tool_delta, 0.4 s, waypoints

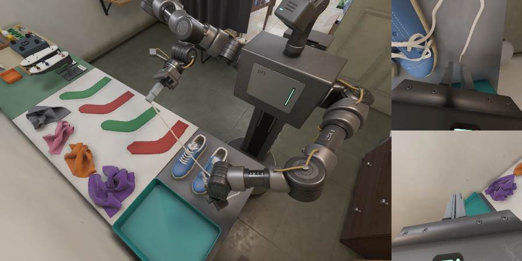R -177 447 442, -56 26 -78, -57 56 60, 1. L 48 865 206, -2 100 4, 48 5 -88, 18. Base. Camera 920, -4 83 56, 100 4 0

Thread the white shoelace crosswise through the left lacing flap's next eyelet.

R500500500500500500499 L524494467513500427500 B500500501
